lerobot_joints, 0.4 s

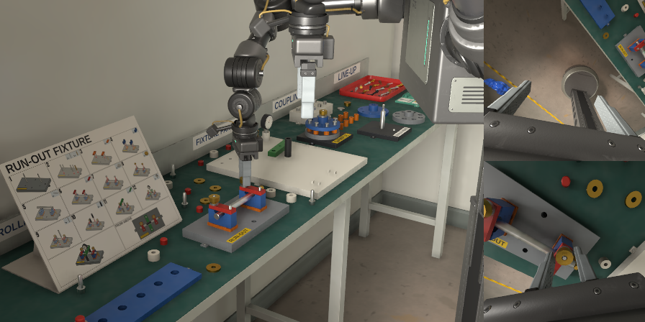R joints 88 17 -124 91 -55 -2 -29, 514 -172 80, 0 0 -100, 22 -98 0, 34. L joints 145 47 -124 128 -76 33 164, 400 330 441, 0 0 -100, 0 -100 0, 110. Torso joints 885. Base. Camera 486 1482 781, 2 -93 -37, -100 -2 0
{"right_j1.pos": 87.9, "right_j2.pos": 17.4, "right_j3.pos": -124.1, "right_j4.pos": 90.8, "right_j5.pos": -55.3, "right_j6.pos": -2.5, "right_j7.pos": -29.4, "right_grip.pos": 31, "left_j1.pos": 144.8, "left_j2.pos": 47.0, "left_j3.pos": -124.0, "left_j4.pos": 128.2, "left_j5.pos": -75.6, "left_j6.pos": 33.1, "left_j7.pos": 164.4, "left_grip.pos": 100, "t1.pos": 884.9, "forward.pos": 0.0, "left.pos": 0.0, "turn_left.pos": 0.0}

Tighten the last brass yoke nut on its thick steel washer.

{"right_j1.pos": 88.0, "right_j2.pos": 17.3, "right_j3.pos": -124.8, "right_j4.pos": 90.6, "right_j5.pos": -54.6, "right_j6.pos": -2.3, "right_j7.pos": -83.4, "right_grip.pos": 31, "left_j1.pos": 144.5, "left_j2.pos": 47.1, "left_j3.pos": -124.1, "left_j4.pos": 128.4, "left_j5.pos": -75.5, "left_j6.pos": 32.7, "left_j7.pos": 164.6, "left_grip.pos": 100, "t1.pos": 887.6, "forward.pos": 0.0, "left.pos": 0.0, "turn_left.pos": 0.0}
